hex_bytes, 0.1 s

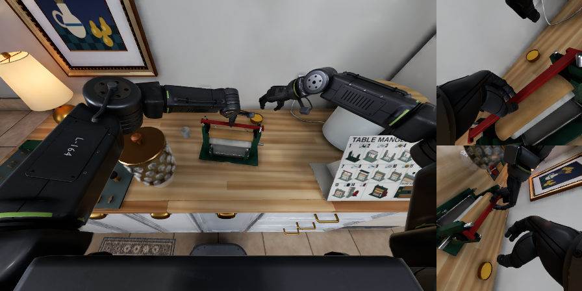R 212 379 493, 8 91 39, -95 -5 31, 37, tips 13 14 105, 20 64 105, 6 64 105, -8 33 56, -18 33 50. L 59 454 480, -1 100 0, -16 0 -99, 10, tips 12 -27 105, 20 -50 106, 5 -50 106, -9 -36 47, -18 -35 43. Base. Head 0 52. Camera 659, 0 79 61, 100 0 0

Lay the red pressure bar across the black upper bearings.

80080080080080080089C8008008008008008008008008008008008008008008008007FD820800800800FFF800800800800800800800800800800800800800800800800800800800800
